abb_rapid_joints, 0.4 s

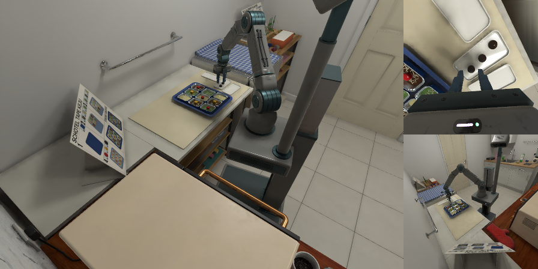R joints 53 39 6 100 -6 41 3, 407 -398 56, 0 -1 -100, -73 -68 1, 34. Torso joints 498. Base. Camera 26 967 872, 25 -68 -69, -93 -38 3
MoveAbsJ [52.9,39.4,5.7,99.8,-6.1,41.0,3.3], vmax, fine, tool0;
g_MoveTo 34.3;
Set_torso [498.3];
Set_base [0.0,0.0,0.0];

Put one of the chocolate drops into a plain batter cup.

MoveAbsJ [52.5,42.3,5.1,99.9,-6.4,38.2,3.6], vmax, fine, tool0;
Set_base [-0.1,0.0,0.0];
